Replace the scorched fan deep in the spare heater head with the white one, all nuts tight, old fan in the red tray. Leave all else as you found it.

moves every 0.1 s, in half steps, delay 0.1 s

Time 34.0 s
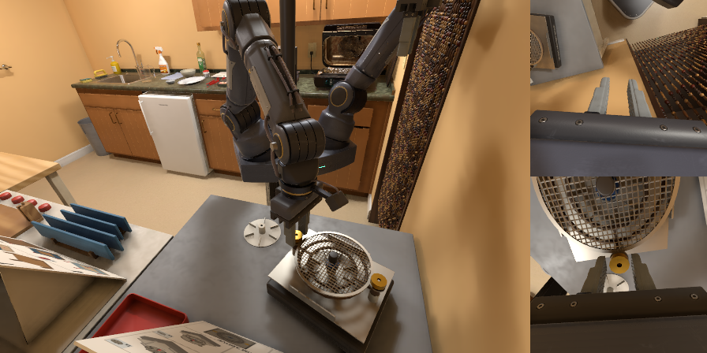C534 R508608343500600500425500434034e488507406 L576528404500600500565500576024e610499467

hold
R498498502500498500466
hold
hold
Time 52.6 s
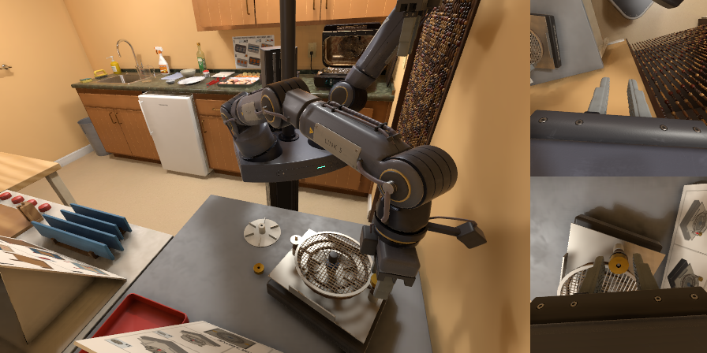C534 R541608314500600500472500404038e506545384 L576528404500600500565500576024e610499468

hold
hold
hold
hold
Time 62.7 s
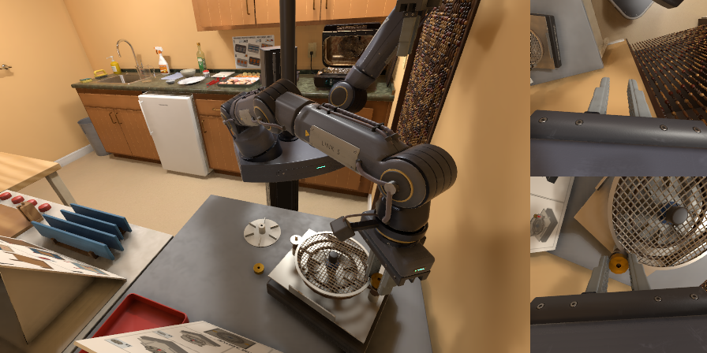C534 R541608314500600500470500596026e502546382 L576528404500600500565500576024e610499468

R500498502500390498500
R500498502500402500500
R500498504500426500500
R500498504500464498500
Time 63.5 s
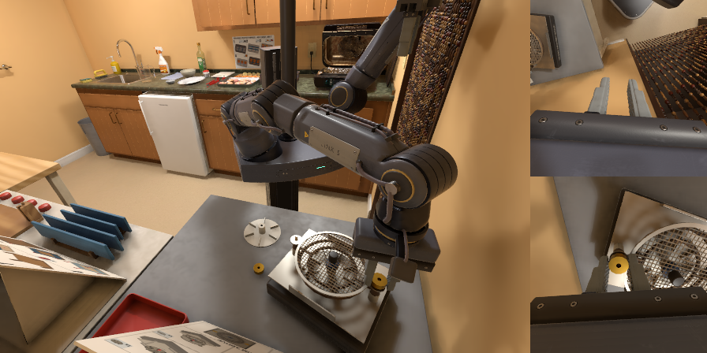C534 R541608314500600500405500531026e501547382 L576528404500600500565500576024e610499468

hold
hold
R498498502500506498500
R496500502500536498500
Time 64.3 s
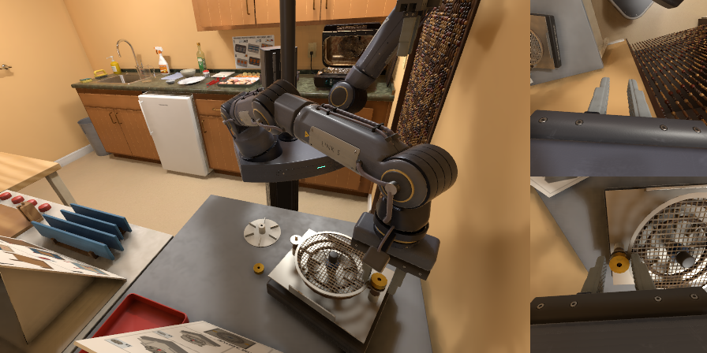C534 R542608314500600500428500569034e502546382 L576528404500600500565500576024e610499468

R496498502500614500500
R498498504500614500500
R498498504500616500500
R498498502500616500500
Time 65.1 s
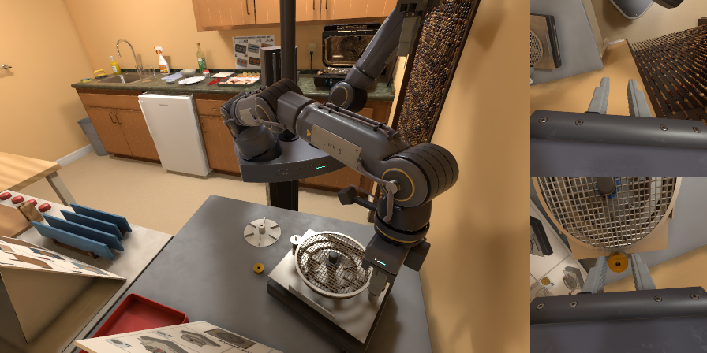C534 R541608314500600500576500566034e503546383 L576528404500600500565500576024e610499468

R498498504500614500500
R498498502500616500500
R498498502500616500500
R498498502500614498500
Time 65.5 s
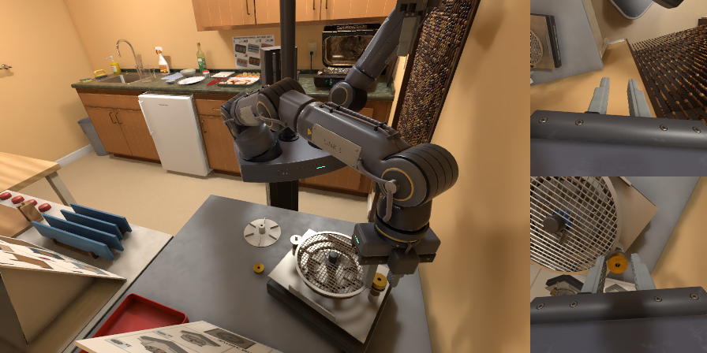C534 R541608314500600500599500489034e504545383 L576528404500600500565500576024e610499468

R498498502500616498500
R496498502500614500500
R498498502500614500500
R498500502500614500500
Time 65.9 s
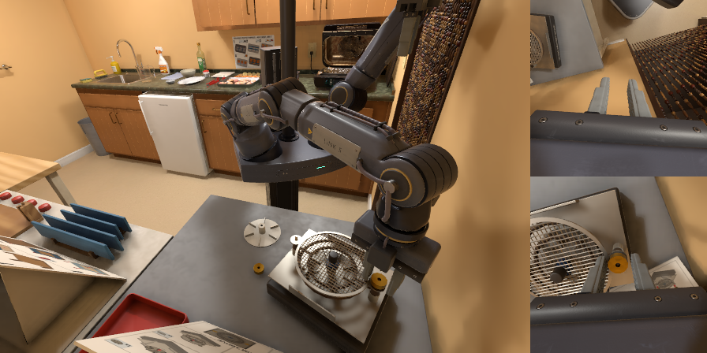C534 R541608314500600500558500419034e505545384 L576528404500600500565500576024e610499468

R498500502500614500500
R498498504500616498500
R498498504500614498500
R498498502500604500500
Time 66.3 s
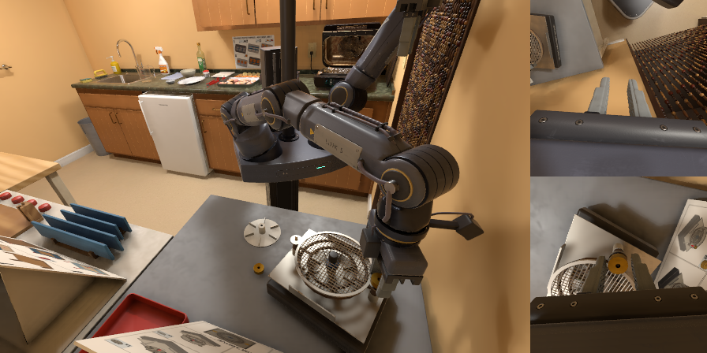C534 R541608314500600500479500402034e506545384 L576528404500600500565500576024e610499468

R498498502500590500500
R498498502500556500500
hold
hold
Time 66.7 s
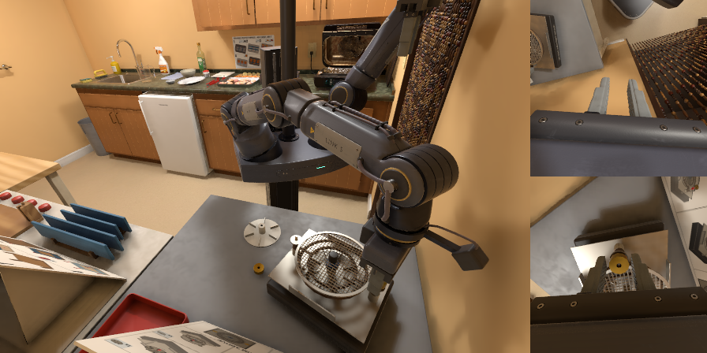C534 R542608314500600500426500432034e507545385 L576528404500600500565500576024e610499468

R496500502498500500466
hold
hold
hold
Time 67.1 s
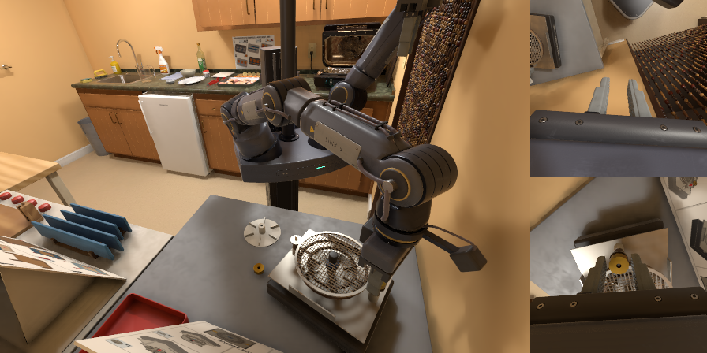C534 R541608314500600499425500434028e507544385 L576528404500600500565500576024e610499468

R498498502500494500500
R498498502500464500500
R498498502500428500500
R498498502500404500500
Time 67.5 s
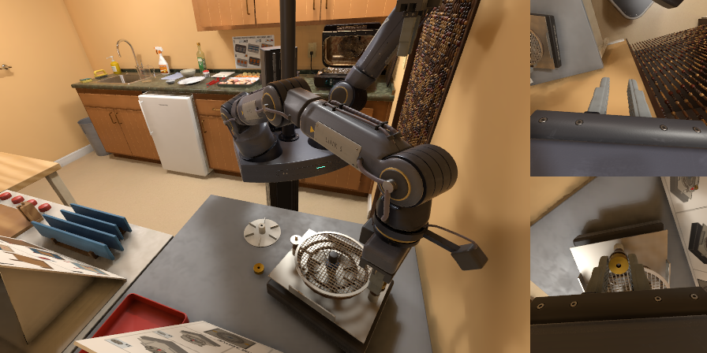C534 R541608314500600500432500426026e507545385 L576528404500600500565500576024e610499468

R498498502500392500500
R498498502500386500500
R498498502500386500500
R498498502500384500500
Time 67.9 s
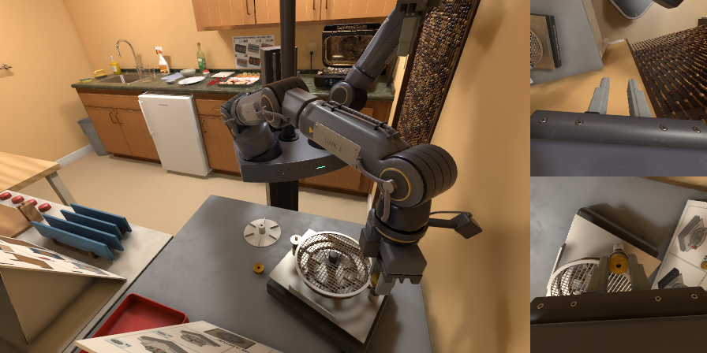C534 R541608314500600500500500400026e506545384 L576528404500600500565500576024e610499467

R498496502500384500500
R498498500500386500500
R498498500500384500500
R498498500498386500500
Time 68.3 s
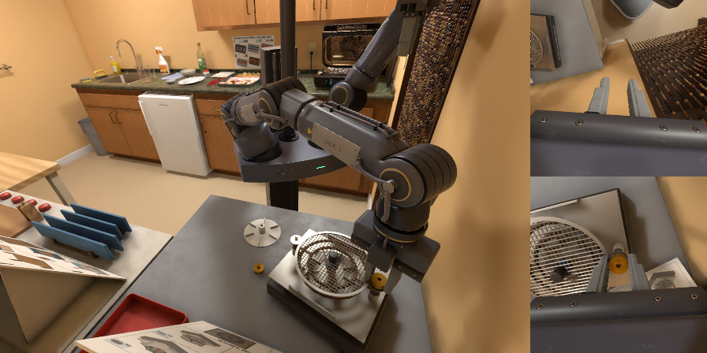C534 R541608314500600500575500434026e504545384 L576528404500600500565500576024e610499467

R498498500498384500500
R500498500498384500500
R500498500500386500500
R500498500498386500500
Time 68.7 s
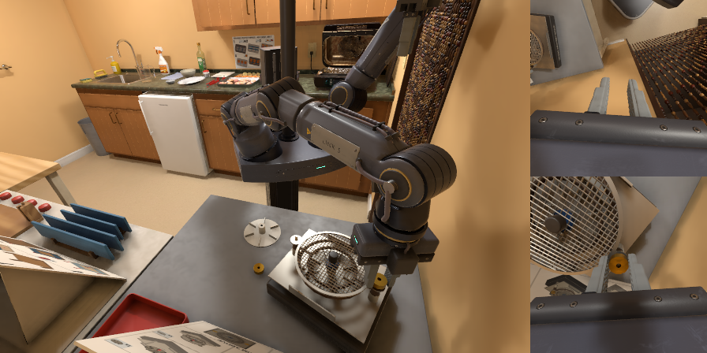C534 R541608314500600500599500511026e503545383 L576528404500600500565500576024e610499467

R500498500498382500500
R500498500498384500500
R500498500500384500500
R500498500500384500500
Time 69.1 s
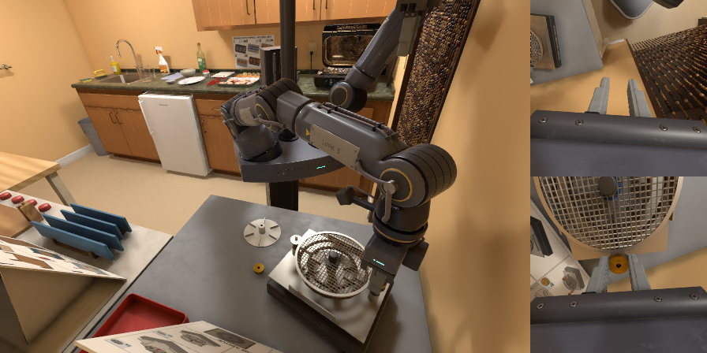C534 R541608314500600500559500581026e503546383 L576528404500600500565500576024e610499467

R500498502498382500500
R500498502498384498500
R500498502500386498500
R500498502500384500500
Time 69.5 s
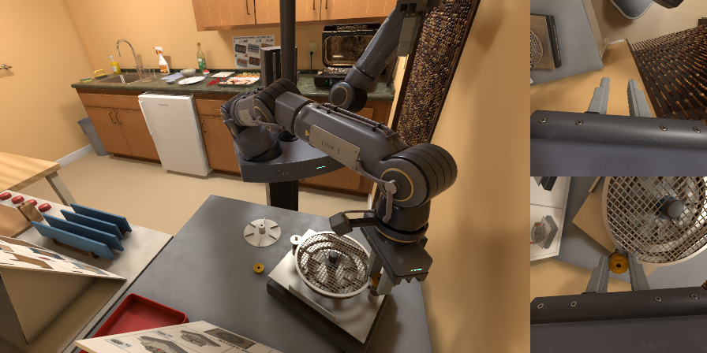C534 R541608314500600500480500598026e502546382 L576528404500600500565500576024e610499467

R500498502500386500500
R500498502500396500500
R500498502500410500500
R500498502500446500500
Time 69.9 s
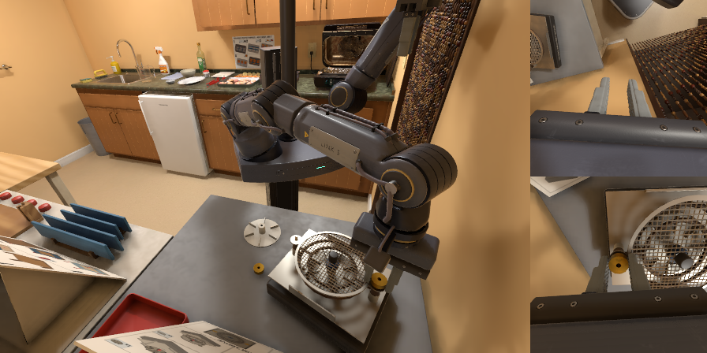C534 R541608314500600500415500553026e501547382 L576528404500600500565500576024e610499467

hold
hold
hold
R500498502500500500510
R500498502500500500508
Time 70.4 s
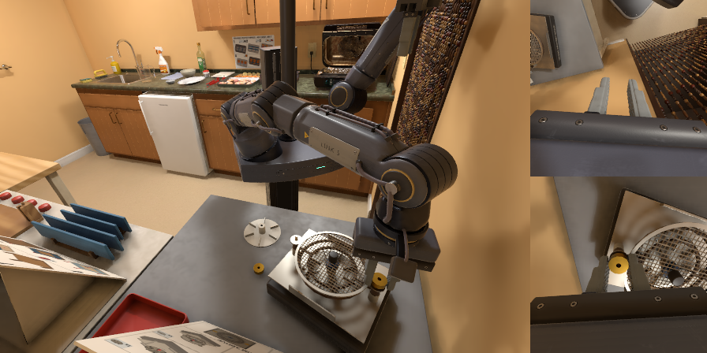C534 R541608314500600500405500531026e501547382 L576528404500600500565500576024e610499467

hold
hold
hold
hold
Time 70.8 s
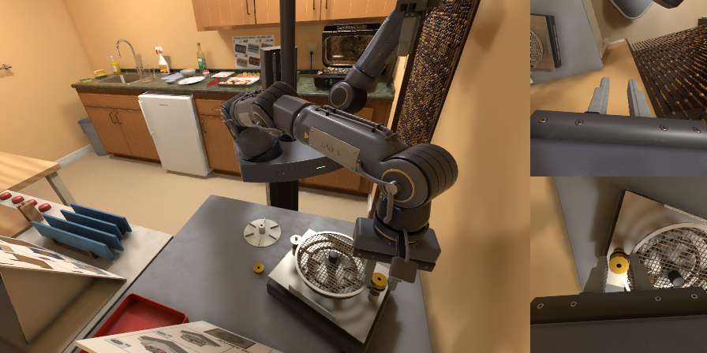C534 R541608314500600500405500531034e501547382 L576528404500600500565500576024e610499467

R498498504500520500500
R496498504500554500500
R496498502498586500500
R498498502498606500500
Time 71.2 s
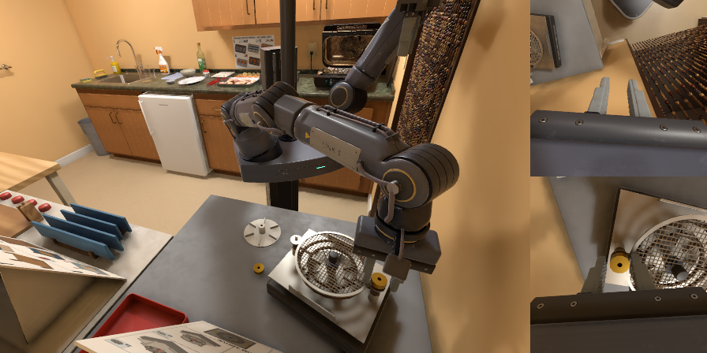C534 R542608314500600500411500546034e501547382 L576528404500600500565500576024e610499468

R498498504500612498500
R498498502500614498500
R496498502500614500500
R498500502500616500500
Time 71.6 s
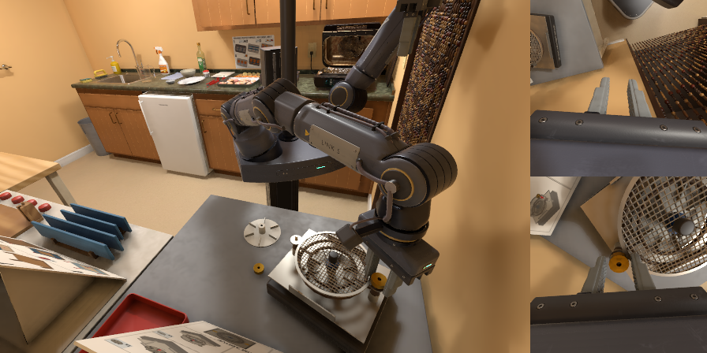C534 R541608314500600500471500596034e502546382 L576528404500600500565500576024e610499468

R498500504500616500500
R498498504500616498500
R498498502500616498500
R498498502500616498500
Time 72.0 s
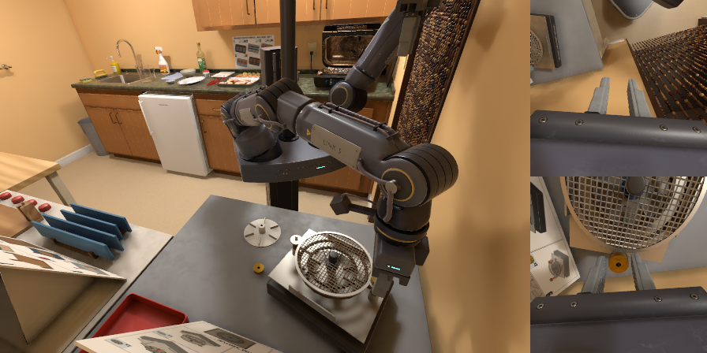C534 R541608314500600500551500586034e503545383 L576528404500600500565500576024e610499468

R498498504502614500500
R498498502500614500500
R498498502500616500500
R496498502500616500500
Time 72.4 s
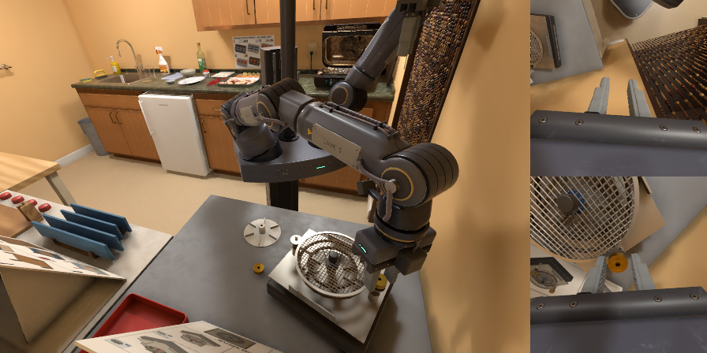C534 R542608314500600500598500521034e504545383 L576528404500600500565500576024e610499468

R498498502500614498500
R498500504500616498500
R498498504500614500500
R498498502500614500500
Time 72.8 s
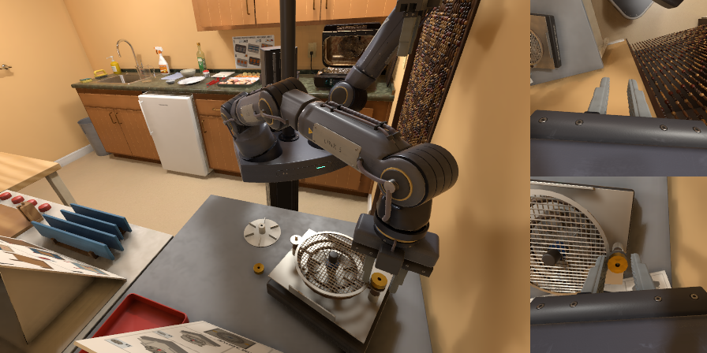C534 R541608314500600500580500440034e505545384 L576528404500600500565500576024e610499468

R498498502500614500500
R496500502500616498500
R498498502500616498500
R498498502500614500500
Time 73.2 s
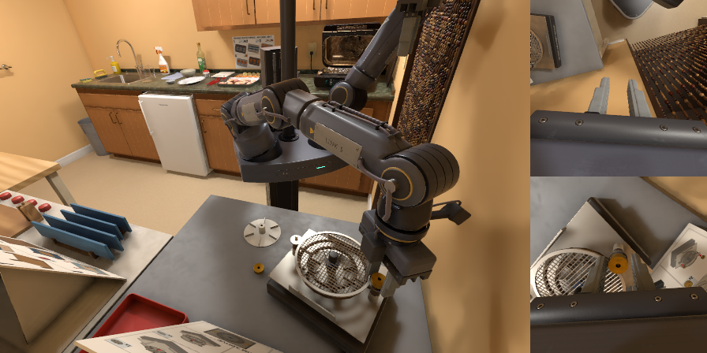C534 R541608314500600500509500400034e506545384 L576528404500600500565500576024e610499468

R498498502500612500500
R498500502500600500500
R498498502500570500500
R498500504500534500500
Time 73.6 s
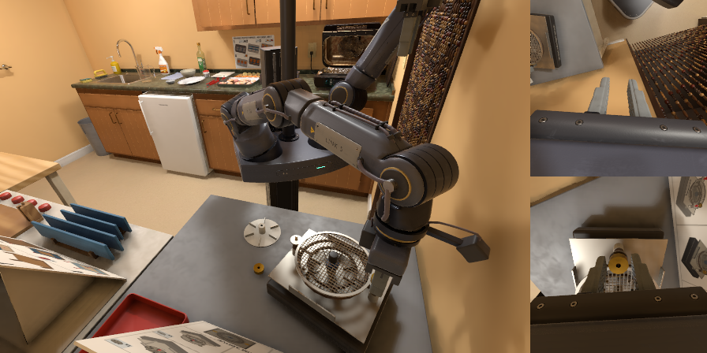C534 R541608314500600500436500423034e507545385 L576528404500600500565500576024e610499468

hold
hold
R498498502500500500467
hold
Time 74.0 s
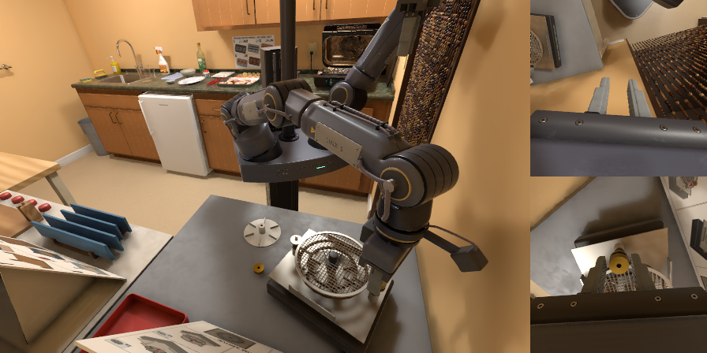C534 R541608314500600500425500434034e507545385 L576528404500600500565500576024e610499468

hold
hold
hold
hold
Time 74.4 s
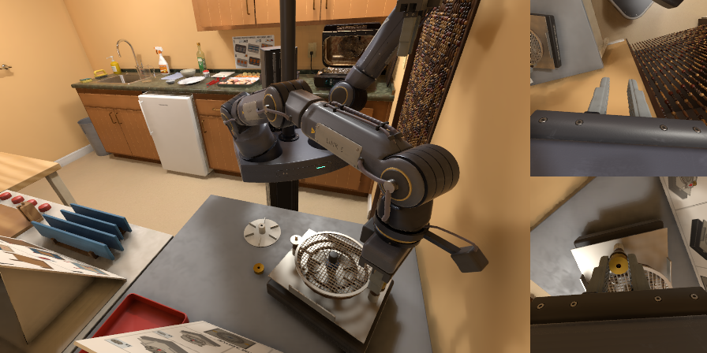C534 R541608314500600500425500434025e507546385 L576528404500600500565500576024e610499468

R498498504500480500500
R498498504500446500500
R498498504500414500500
R498498502500396500500
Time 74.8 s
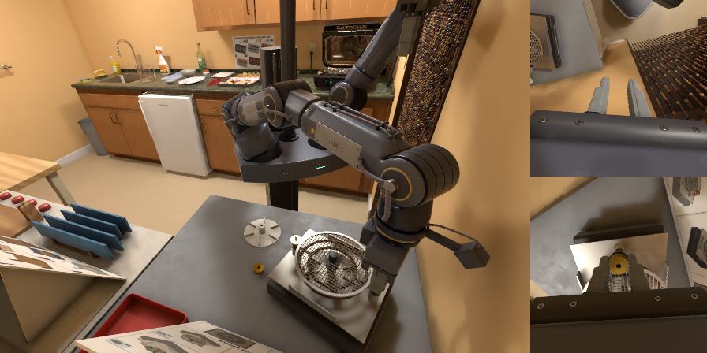C534 R541608314500600500437500422024e507545385 L576528404500600500565500576024e610499468

R498498502500386500500
R498498502500386500500
R496498502500386500500
R496498502500384500500
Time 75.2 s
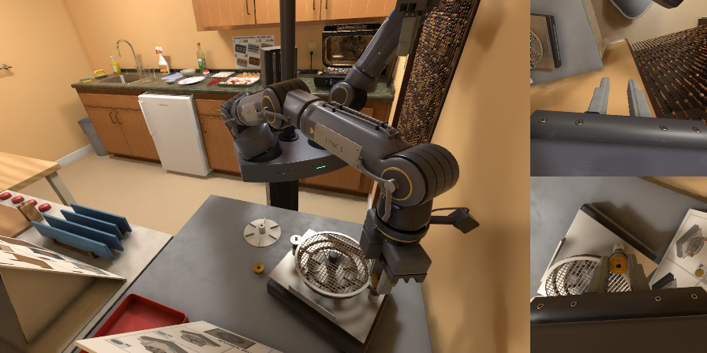C534 R541608314500600500511500401024e506545384 L576528404500600500565500576024e610499468

R498498500500384500500
R498498500500384500500
R498498500500386500500
R498498500498386500500
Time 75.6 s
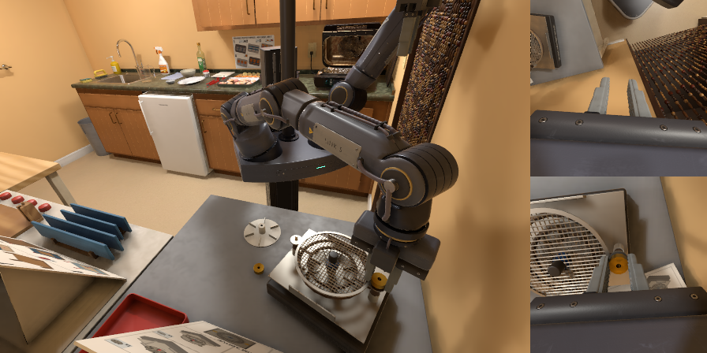C534 R541608314500600500581500442024e505545384 L576528404500600500565500576024e610499467

R498498500498384500500
R500498500500384500500
R500498500500384500500
R500498500498384500500
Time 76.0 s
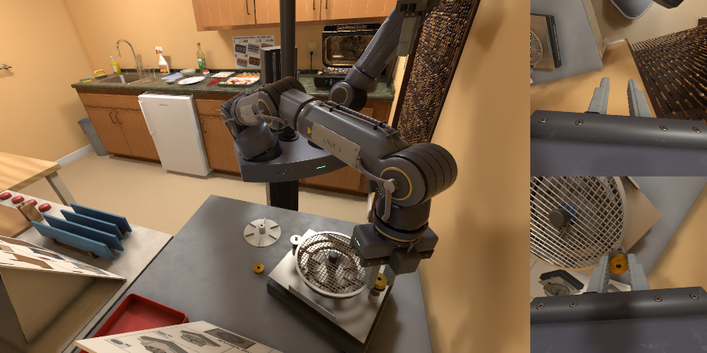C534 R541608315500600500598500521024e504545383 L576528404500600500565500576024e610499467

R500498500498384498500
R500498500500384498500
R502498500500386500500
R502498500500386500500
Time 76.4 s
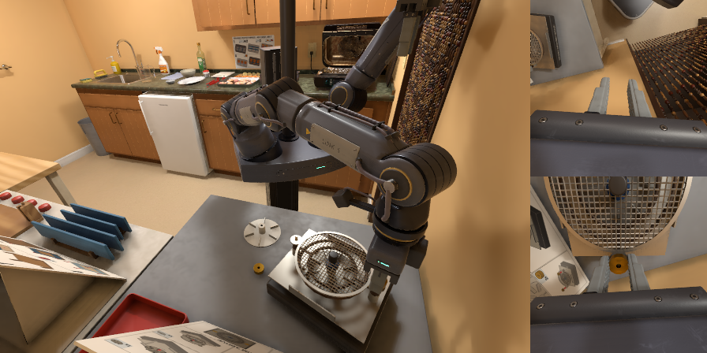C534 R541608314500600500550500587024e503545383 L576528404500600500565500576024e610499467

R502498502500384498500
R502498502500384498500
R502498502500382498500
R502498502500382498500
